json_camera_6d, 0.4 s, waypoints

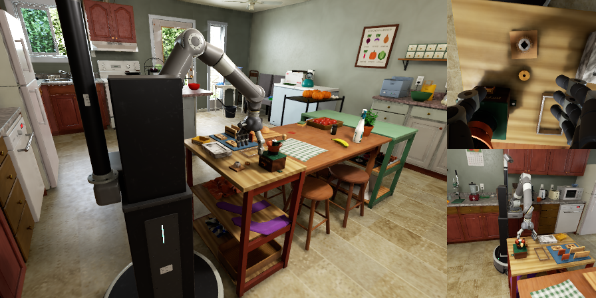R 150 -12 1219, -3 92 39, -57 -33 75, 121, tips 0 -75 176, 30 68 178, 0 69 178, -30 68 178. Base. Camera 1362, 3 -92 -38
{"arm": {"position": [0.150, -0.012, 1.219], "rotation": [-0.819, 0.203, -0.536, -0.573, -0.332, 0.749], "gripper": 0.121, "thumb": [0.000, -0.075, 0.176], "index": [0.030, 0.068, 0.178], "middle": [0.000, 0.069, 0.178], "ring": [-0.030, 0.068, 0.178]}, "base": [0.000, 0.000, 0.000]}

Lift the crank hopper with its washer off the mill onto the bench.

{"arm": {"position": [0.204, -0.069, 1.187], "rotation": [-0.825, 0.194, -0.531, -0.564, -0.339, 0.752], "gripper": 0.105, "thumb": [0.000, -0.068, 0.176], "index": [0.030, 0.062, 0.178], "middle": [0.000, 0.062, 0.178], "ring": [-0.030, 0.062, 0.178]}, "base": [0.000, 0.000, 0.000]}
